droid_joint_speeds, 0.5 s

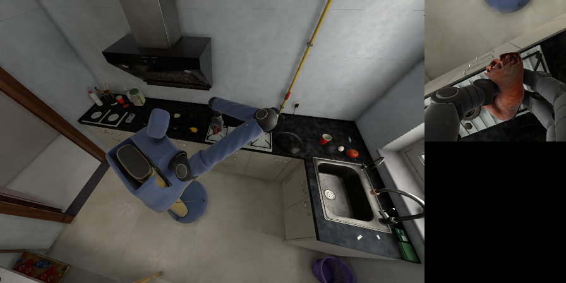R joints 130 29 -112 129 -67 26 99, 558 -71 1094, 0 0 -100, -1 100 0, 15, tips 0 0 173, 15 37 177, -15 38 177. Torso joints 658. Base. Camera -90 -655 2133, 41 42 -81, 68 -73 -4

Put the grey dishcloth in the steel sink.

[0.00, 0.00, 0.00, 0.00, 0.00, 0.00, 0.00, 1.00, 0.000, 0.000, 0.000, 0.000, 0.000, 0.000, 0.000, 0.000, 0.000, 0.000, 0.150, -0.069, -0.234]
